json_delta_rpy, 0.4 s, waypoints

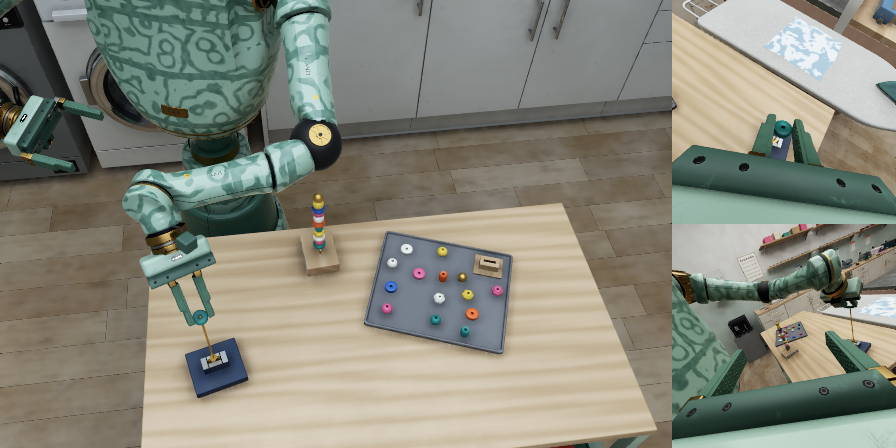R 344 -83 317, 2 100 -7, 99 -3 -14, 110. L 588 218 220, 52 46 -72, 66 -75 0, 24. Base. Camera 1075 565 1204, -59 -14 -80, -23 97 0

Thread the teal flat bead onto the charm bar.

{"right": {"position": {"x": 0.2, "y": 0.3, "z": -0.1}}, "left": {"position": {"x": 0.3, "y": -0.1, "z": -52.7}, "rotation": {"roll": -0.2, "pitch": 0.1, "yaw": -0.1}, "grip": 0.19}, "base": {"forward": 0.3, "left": -0.1, "turn_left": 0.0}}
